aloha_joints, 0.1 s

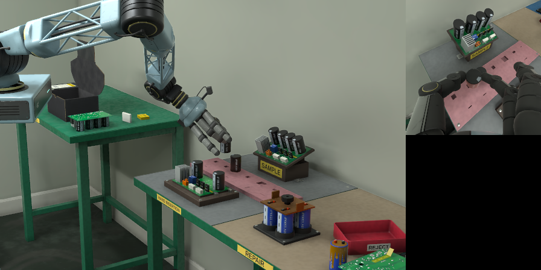R joints 29 71 59 124 38 -75 35, 751 133 124, 76 -14 -64, -19 -98 0, 31, tips 0 -28 175, 30 96 176, 0 27 177, -30 95 176. Torso joints 591. Base. Camera 537 -2034 748, 6 96 -27, 100 -7 0
[0.505, 1.237, 1.024, 2.165, 0.664, -1.301, 0.607, 0.21, 0.000, -0.028, 0.175, 0.030, 0.096, 0.176, 0.000, 0.027, 0.177, -0.030, 0.095, 0.176, 0.591, 0.000, 0.000, 0.000]

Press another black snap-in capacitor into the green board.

[0.580, 1.190, 1.063, 2.219, 0.717, -1.332, 0.622, 0.11, 0.000, -0.018, 0.172, 0.030, 0.095, 0.176, 0.000, 0.010, 0.172, -0.030, 0.095, 0.176, 0.591, 0.000, 0.000, 0.000]
